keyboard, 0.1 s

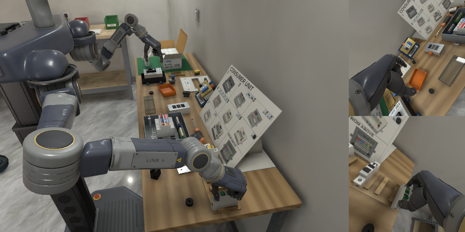R 144 586 428, 0 100 0, 98 0 17, 28, tips 15 13 124, 15 67 125, 7 44 67, -10 40 60, -21 40 54. L -129 430 1211, 0 100 0, -97 0 26, 49, tips 15 -3 124, 15 -91 126, 6 -44 74, -10 -40 66, -21 -39 60. Base. Camera 656, -2 56 83, 100 4 0

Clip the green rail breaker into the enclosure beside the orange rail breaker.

R> r10 x15 middle 0 0 -2 ring 0 1 -2 little 0 1 -1 L> x1
